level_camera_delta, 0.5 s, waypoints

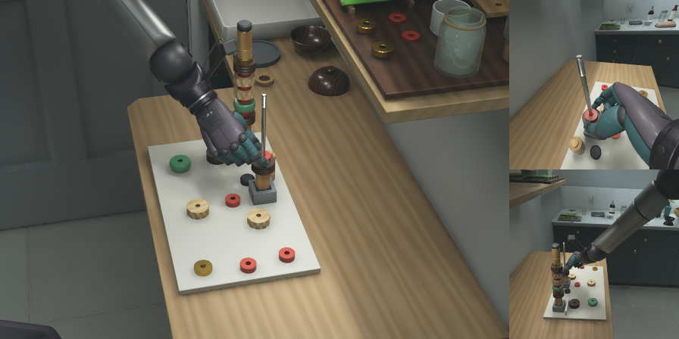R 19 946 1247, 63 77 13, 21 0 -98, 16, tips 16 24 125, 15 66 125, 7 44 65, -10 43 57, -22 41 52. Base. Camera 1061, 0 62 79, 100 -1 0

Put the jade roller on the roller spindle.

R500500500500500500529t499481500i500522500m499499508r500496505l501499506
